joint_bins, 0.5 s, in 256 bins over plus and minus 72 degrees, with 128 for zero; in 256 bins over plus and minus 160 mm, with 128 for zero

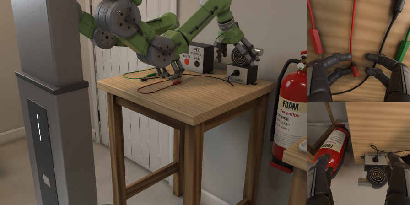R joints 6 -23 61 85 141 116 44, 537 -249 141, 47 -5 -88, 1 100 -6, 126, tips 18 -74 147, 18 74 147, -18 74 147, -18 -74 147. L joints -16 -5 46 60 45 -126 -25, 498 82 -2, 1 0 -100, -8 100 0, 26, tips 18 21 131, 18 -21 129, -18 -23 131, -18 22 131. Torso joints 757. Base. Camera -568 -978 454, 63 69 -36, 74 -68 -1

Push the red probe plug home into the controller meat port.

128 128 128 128 128 128 128 255 128 128 128 128 128 128 128 128 128 128 128 128 128 128 128 128 128 128 128 67 128 126 128 128 131 128 128 131 127 128 125 127 128 128 128 128
